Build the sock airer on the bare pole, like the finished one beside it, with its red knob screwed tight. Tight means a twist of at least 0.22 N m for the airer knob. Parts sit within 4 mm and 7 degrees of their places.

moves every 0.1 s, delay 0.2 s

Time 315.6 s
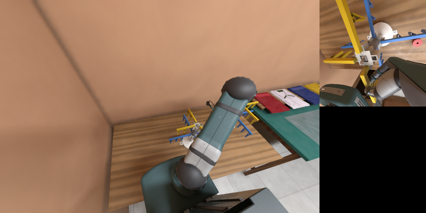C547 R574652336435497424504600493003t514533624i517557625m507545563e572560325 E480548

R500502500
R502502500500501499500t506518494
R503502501
R502502503
R501502504
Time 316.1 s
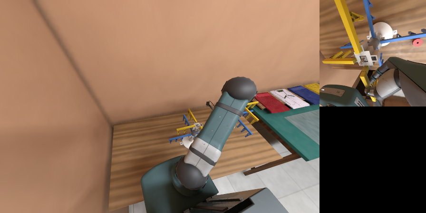C547 R575652335435498424505600493003t514533624i517557625m507545563e572560325 E480548

R500502503
hold
R500502502t507518494
hold
R500501503
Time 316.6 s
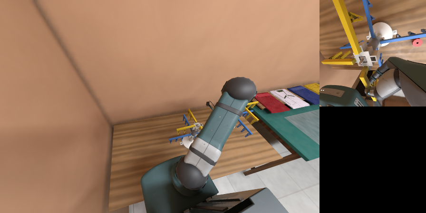C547 R575653335435498424505600493003t513533624i517556625m507545563e573561326 E480548

Rt508518494
hold
R501504504
R501506505500499500500t509519494i501486495
R501507505
